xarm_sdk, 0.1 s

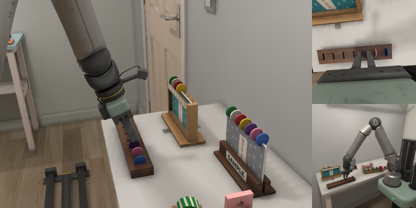R 364 -296 62, 0 -33 -94, -100 0 0, 16. Base. Camera -355 -192 473, 89 -21 -41, -24 -97 -4
arm.set_servo_cartesian([364.5, -295.8, 62.4, -179.9, -19.5, -90.2])
arm.set_gripper_position(123)
base.move(0.0, 0.0, 0.0)

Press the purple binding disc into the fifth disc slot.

arm.set_servo_cartesian([364.3, -295.8, 49.1, -180.0, -19.5, -90.2])
